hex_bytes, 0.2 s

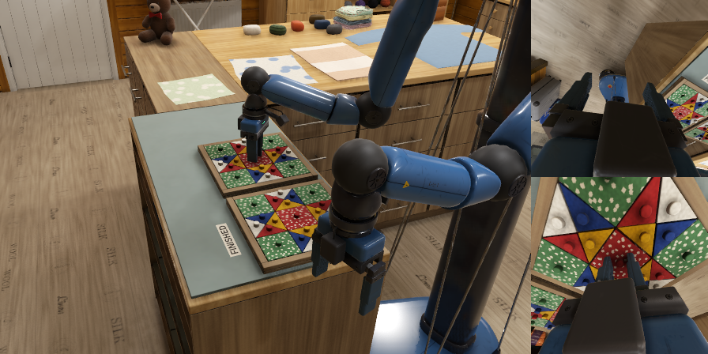R -20 689 1199, 0 100 -1, 34 0 94, 28. L 133 558 555, 0 100 0, -62 0 79, 94. Base. Camera 1610, 1 54 84, 100 -2 0

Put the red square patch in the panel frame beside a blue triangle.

80080080080080080091C800800800800800800000800800800
